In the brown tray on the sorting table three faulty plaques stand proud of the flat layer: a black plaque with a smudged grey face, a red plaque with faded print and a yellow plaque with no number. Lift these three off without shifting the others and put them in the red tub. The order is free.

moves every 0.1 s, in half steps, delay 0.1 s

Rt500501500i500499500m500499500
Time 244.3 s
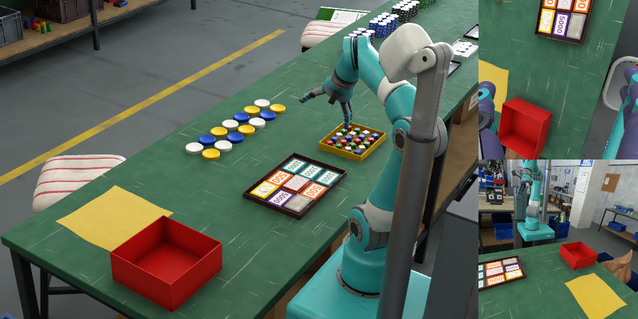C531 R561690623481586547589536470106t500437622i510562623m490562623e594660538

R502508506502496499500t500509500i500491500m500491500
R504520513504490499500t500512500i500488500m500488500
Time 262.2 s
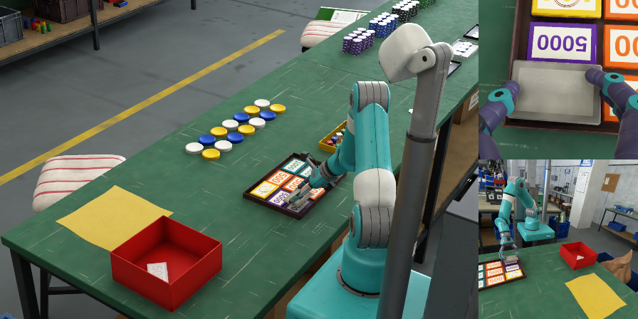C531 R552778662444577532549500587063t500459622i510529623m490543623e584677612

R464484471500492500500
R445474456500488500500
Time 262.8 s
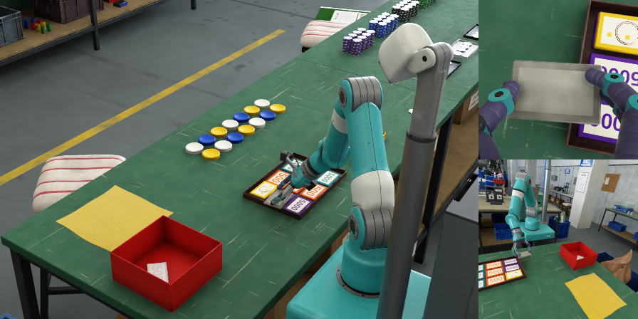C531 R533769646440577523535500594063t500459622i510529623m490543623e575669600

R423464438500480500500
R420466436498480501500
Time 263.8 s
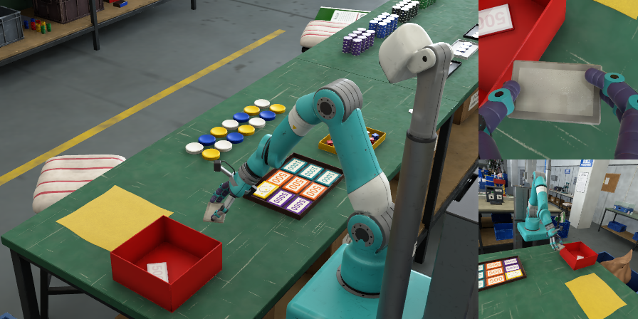C531 R488757610438578500500500600063t500459622i510529623m490543623e558665582

R416500436500480500500
R415500434498480501500
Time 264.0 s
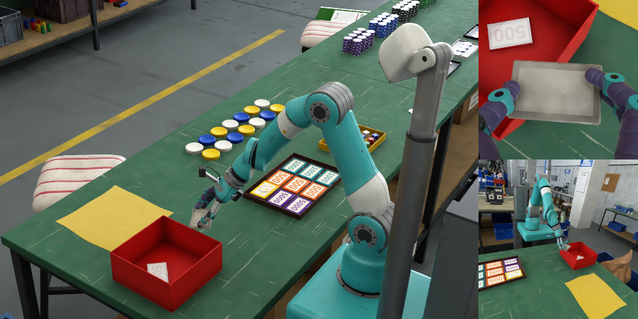C531 R479758603438578496493500600063t500459622i510529623m490543623e553666580

R415504434498480501500
R418514435501482502500
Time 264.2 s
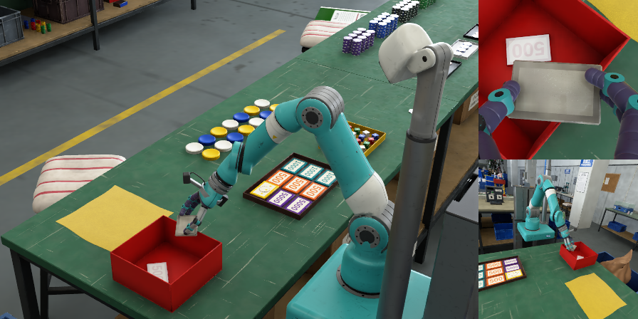C531 R470758595439579491485500599063t500459622i510529623m490543623e548669579

R421528440501482502500
R438554454498486501500
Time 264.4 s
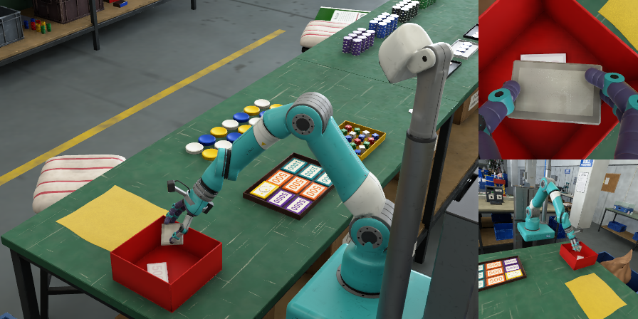C531 R461761588439579487479500598063t500459622i510529623m490543623e542673578

R458576471498490501500
R479580485
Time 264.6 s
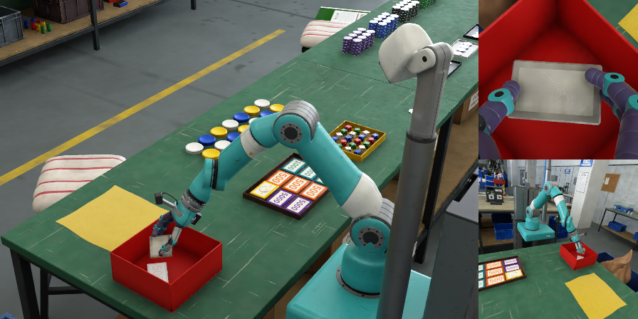C531 R457769585440579484475501597063t500459622i510529623m490543623e535679578

R495570497
R501550502
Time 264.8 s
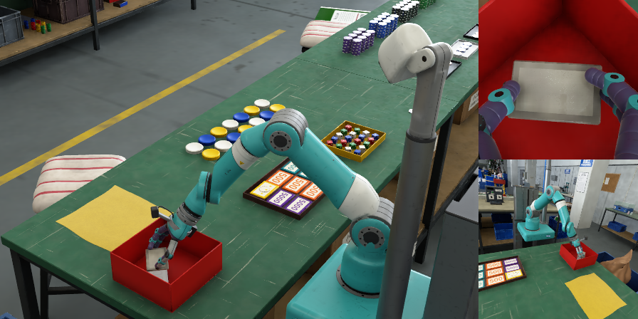C531 R456777584440579484474501597063t500459622i510529623m490543623e531683579

R501532502
R498524501
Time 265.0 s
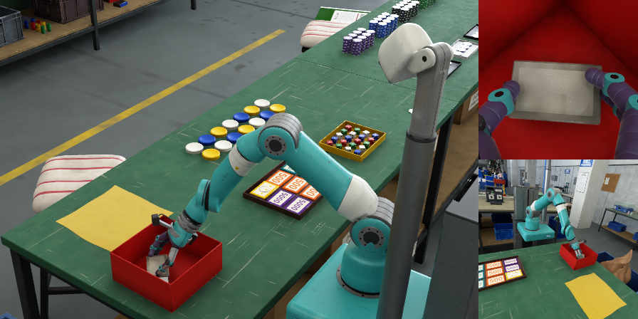C531 R456781584440578484474500597063t500459622i510529623m490543623e530685580

R500520500t500508500m500490500
R501512502t500503500m500496500
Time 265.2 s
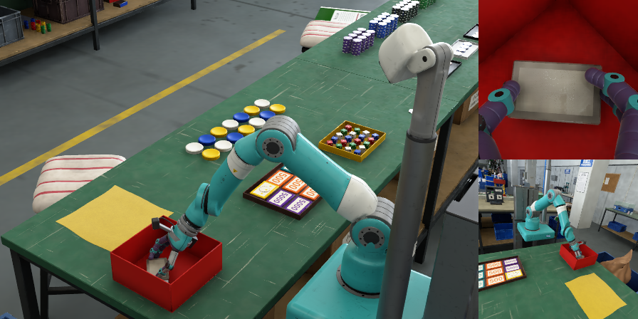C531 R456783584440578484474500597063t500459622i510529623m490543623e528687580

Rt500499500i500501500m500501500
R500500500t500498500i500503500m500502500
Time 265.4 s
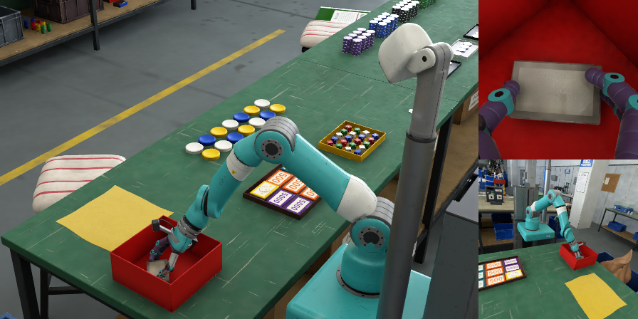C531 R456783584440578484474500597064t500459622i510529623m490544623e528687580

Rt500496500i500504500m500503500
Rt500495500i500508500m500505500
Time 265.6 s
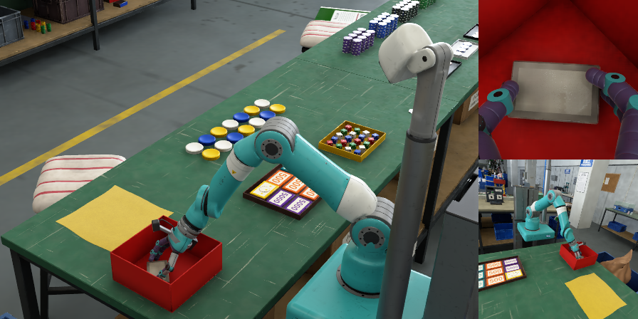C531 R456783584440578484474500597067t500457622i510531623m490545623e528687580

Rt500497500i500513500m500502500
Rt500499500m500499500
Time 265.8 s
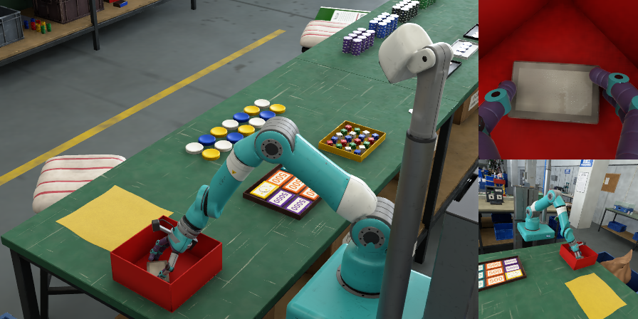C531 R456783584440578484474500597074t500454622i510536623m490548623e528687580

Rm500496500
Ri500503500
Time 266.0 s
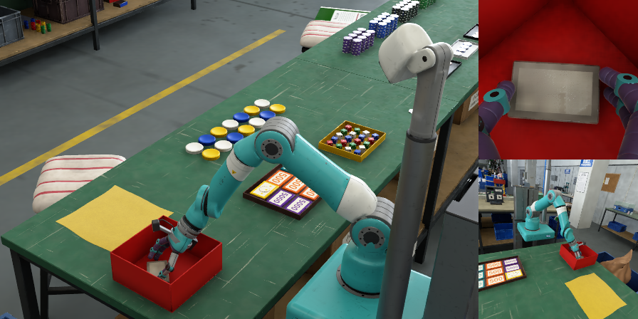C531 R456783584440578484474500597075t500455622i510543623m490545623e528687580

hold
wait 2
R500478500
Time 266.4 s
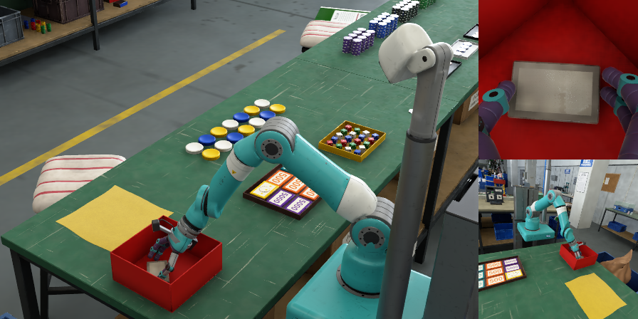C531 R456783584440578484474500597075t500455622i510544623m490544623e528687580

R503452503
R509426510500502500500
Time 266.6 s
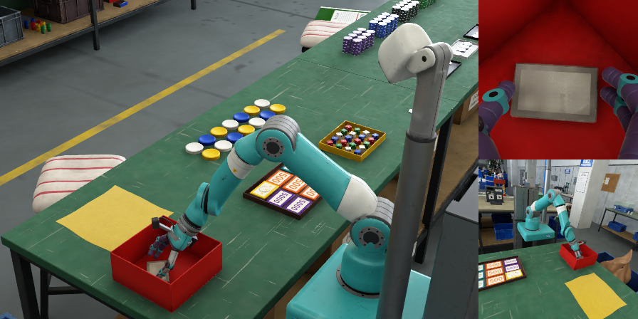C531 R456778584440578484474500597075t500455622i510544623m490544623e531684579

R517410522500506500500
R532416543500510500500
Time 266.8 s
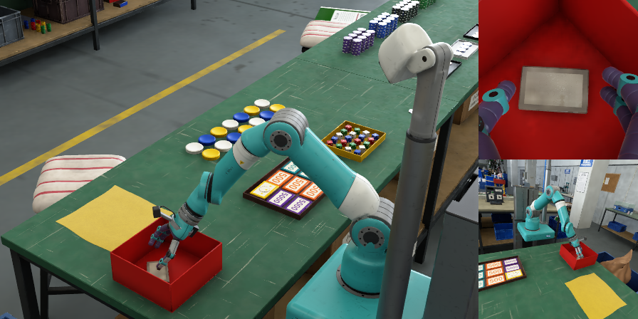C531 R458769586439578485476500597075t500455622i510544623m490544623e536678579

R545432560500514500500
R555454573500516500500
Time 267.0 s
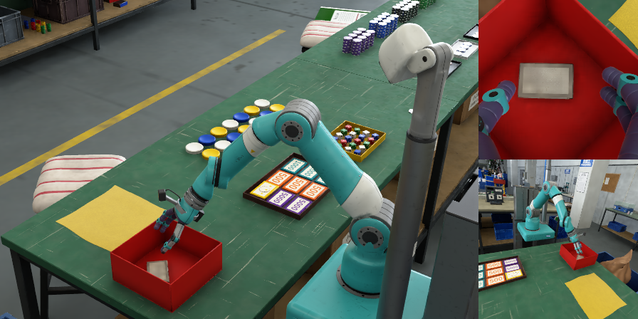C531 R462761593438578488481500598075t500455622i510544623m490544623e542673580

R562474582501518502500
R565490585501520502500
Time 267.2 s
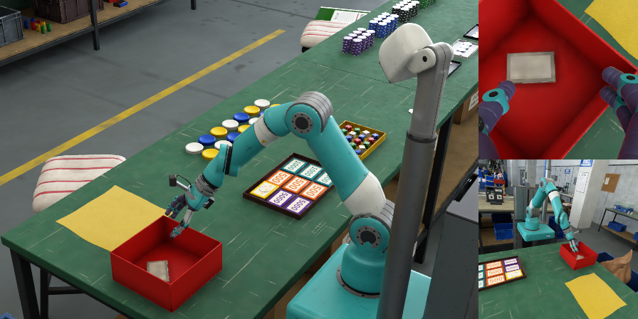C531 R469757602437577492488500599075t500455622i510544623m490544623e548670582

R566498587500520500500
R566502587500520500500
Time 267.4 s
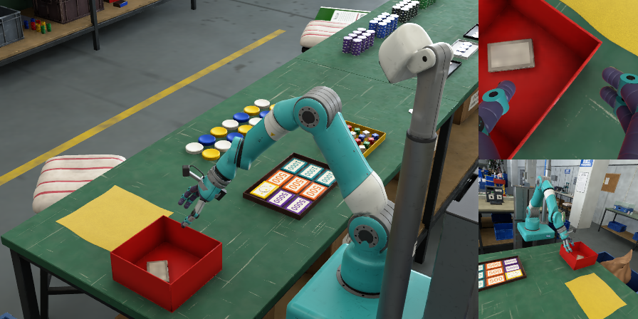C531 R476757611436577497496500600075t500455622i510544623m490544623e552669585

R565504585501520502500
R565504585501520502500
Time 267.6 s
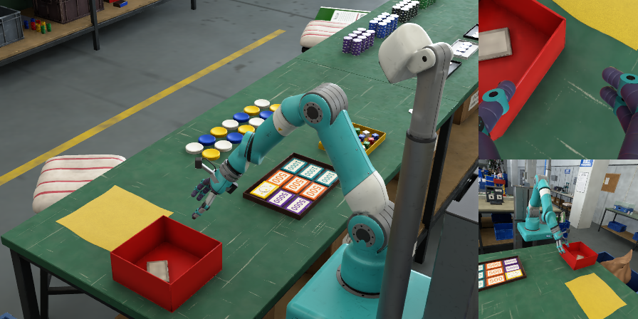C531 R484757621435576502503500600075t500455622i510544623m490544623e555668588

R563506585500520500500
R565510585500520500500
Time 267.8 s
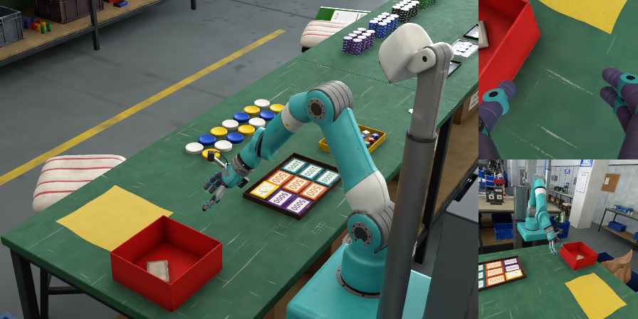C531 R491758630435576506510501599075t500455622i510544623m490544623e558669591

R566514587502520501500
R563516585502520501500
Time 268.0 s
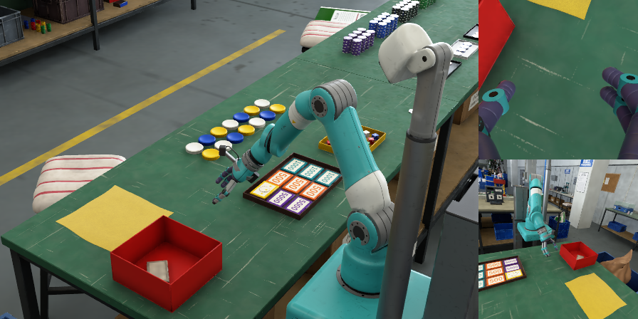C531 R498759640435576511517500598075t500455622i510544623m490544623e561669595

R563520583500520500500
R563522583500520500500
